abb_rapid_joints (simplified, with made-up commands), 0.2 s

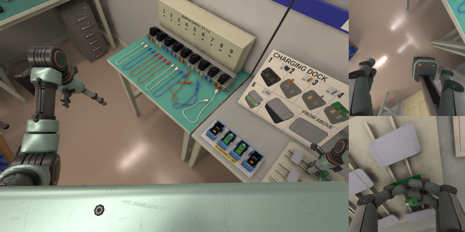R joints -7 47 53 51 -61 35, 271 -643 821, -7 -7 -99, 46 -89 3, 4, tips 0 -11 130, 12 11 132, -12 9 131. L joints 21 22 93 22 -114 91, 506 359 1050, 0 0 -100, 0 -100 0, 126, tips 0 75 145, 12 -74 147, -12 -74 147. Torso joints 902. Base. Camera 118 -2 1645, 47 -1 -88, -1 -100 0
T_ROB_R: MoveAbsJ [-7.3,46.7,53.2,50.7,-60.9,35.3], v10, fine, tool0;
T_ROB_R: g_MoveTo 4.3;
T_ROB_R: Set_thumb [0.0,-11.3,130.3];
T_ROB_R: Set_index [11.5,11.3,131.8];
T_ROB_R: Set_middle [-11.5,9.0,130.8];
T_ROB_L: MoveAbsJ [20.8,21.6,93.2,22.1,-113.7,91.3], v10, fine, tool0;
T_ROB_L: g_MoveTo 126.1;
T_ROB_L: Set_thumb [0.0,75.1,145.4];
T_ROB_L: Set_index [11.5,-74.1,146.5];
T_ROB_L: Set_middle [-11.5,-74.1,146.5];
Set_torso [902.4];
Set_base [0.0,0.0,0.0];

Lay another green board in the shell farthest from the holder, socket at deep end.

T_ROB_R: MoveAbsJ [-7.3,46.7,53.1,50.6,-60.9,35.2], v10, fine, tool0;
T_ROB_R: g_MoveTo 2.8;
T_ROB_R: Set_thumb [0.0,-11.3,129.3];
T_ROB_R: Set_index [11.5,9.3,130.8];
T_ROB_R: Set_middle [-11.5,7.0,130.8];
Set_base [0.0,0.2,0.0];
